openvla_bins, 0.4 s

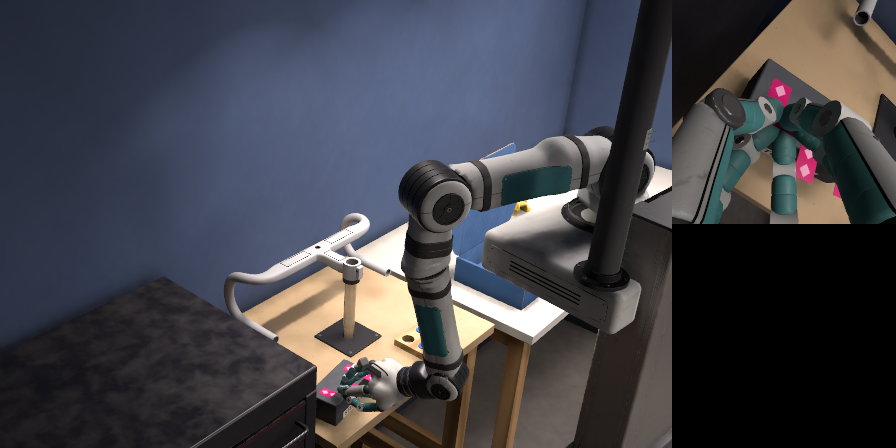R 25 345 1789, -75 19 63, 63 -8 77, 12, tips 0 -14 147, 7 -2 146, 9 12 147, -7 10 146, -11 -4 147. Base. Camera 1251, 4 -88 -47

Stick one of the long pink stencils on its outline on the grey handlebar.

111 87 121 132 130 107 14 128 128 128 128 128 128 128 128 128 128 128 128 128 128 128 128 128 128
